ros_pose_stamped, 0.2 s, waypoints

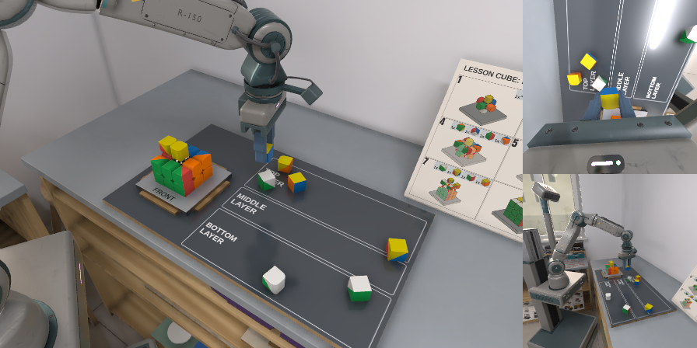R 564 125 914, 1 0 -100, -71 -71 -1, 29. Camera 325 -404 1351, 31 70 -65, 92 -40 1
pose: {position: {x: 0.5643, y: 0.1249, z: 0.9142}, orientation: {x: -0.924, y: 0.382, z: -0.006, w: 0.004}}
gripper: {position: 0.0286}

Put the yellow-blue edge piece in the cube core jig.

pose: {position: {x: 0.5306, y: 0.1727, z: 0.9301}, orientation: {x: -0.983, y: 0.181, z: -0.002, w: 0.002}}
gripper: {position: 0.0000}
